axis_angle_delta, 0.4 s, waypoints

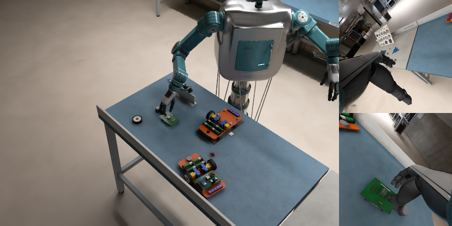R 307 -502 67, 1 -1 -100, 63 -77 2, 31, tips 15 24 124, 23 70 126, 6 70 125. L 467 280 327, 0 0 -100, -100 0 0, 96, tips 15 12 123, 21 -106 124, 4 -106 125. Base. Camera 1694 -547 1389, -72 3 -69, 4 100 0

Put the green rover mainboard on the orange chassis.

right position: 0.4 0.6 -2.1; rotation: 0.02 -0.02 1.00 0.8; gripper: 3.1; thumb: 0.0 0.0 0.0; index: 0.0 0.0 0.0; middle: 0.0 0.0 0.0
left position: 0.0 0.0 0.0
base: 0.0 0.0 0.0
